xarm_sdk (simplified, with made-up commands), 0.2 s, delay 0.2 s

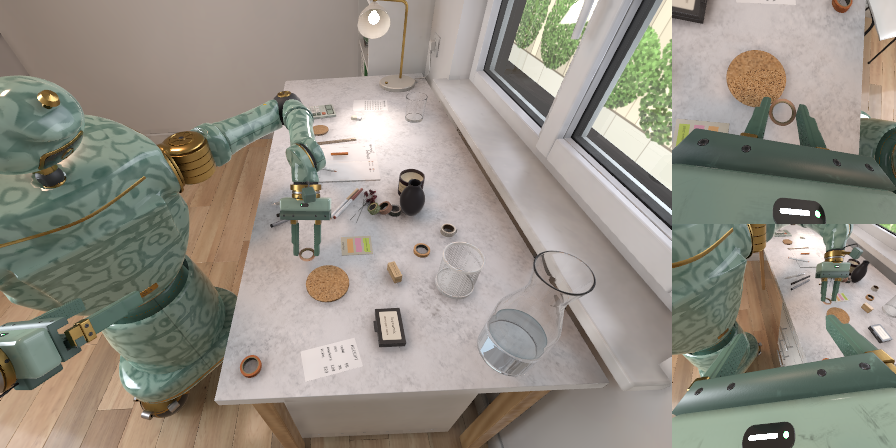R 458 -44 225, -40 79 -46, 77 56 30, 110. L 485 308 56, 38 -46 -81, -77 -64 1, 37. Camera 882 24 611, -51 49 -70, 73 69 -5
right.set_servo_cartesian([458.2, -44.1, 225.0, 146.6, -56.9, 155.2])
right.set_gripper_position(850)
left.set_servo_cartesian([484.9, 307.8, 56.4, 179.5, -36.2, -49.6])
left.set_gripper_position(283)

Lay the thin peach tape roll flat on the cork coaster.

right.set_servo_cartesian([458.1, -44.1, 225.1, 146.5, -56.9, 155.3])
left.set_servo_cartesian([526.4, 301.1, 50.2, 179.6, -36.7, -37.5])
left.set_gripper_position(239)
